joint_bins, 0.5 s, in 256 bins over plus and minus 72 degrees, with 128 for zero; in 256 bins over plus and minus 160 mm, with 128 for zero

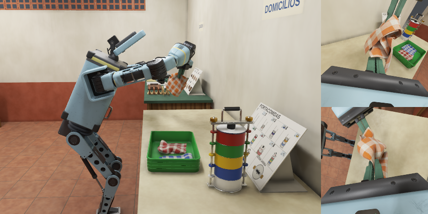R joints 130 20 -79 66 120 -98 -60, 550 -59 350, -18 39 -90, 91 41 0, 4. L joints 118 46 -88 129 39 -41 59, 509 27 287, 62 -69 -37, -75 -66 -2, 2. Torso joints 412. Base. Camera 264 -1730 580, 9 96 -25, 100 -9 0

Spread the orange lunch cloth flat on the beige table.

124 137 132 141 131 141 144 15 160 123 119 109 203 122 78 0 129 128 128 128
